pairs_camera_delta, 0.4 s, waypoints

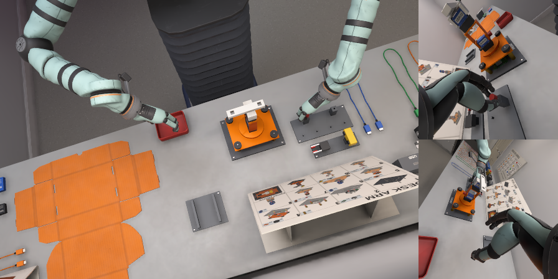R -132 -44 984, 15 33 93, 94 23 -23, 60, tips 12 3 105, 20 75 105, 5 75 106. L 320 -82 1111, 15 33 93, 80 -59 8, 15, tips 13 -25 105, 20 -54 105, 6 -52 106. Base. Camera 1124, -15 -33 -93

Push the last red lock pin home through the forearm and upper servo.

R: position x=+0 y=+0 z=+0 grip=+1 thumb thumb_x=+0 thumb_y=+0 thumb_z=+0 index index_x=+0 index_y=+0 index_z=+0 middle middle_x=+0 middle_y=+1 middle_z=+0 | L: position x=+0 y=+0 z=+0 rotation rx=-0.1 ry=+0.1 rz=-0.1 grip=-12 thumb thumb_x=+0 thumb_y=-4 thumb_z=+0 index index_x=+0 index_y=+7 index_z=+0 middle middle_x=+0 middle_y=+6 middle_z=+0 | base forward=+0 left=+0 turn_left=+0.0
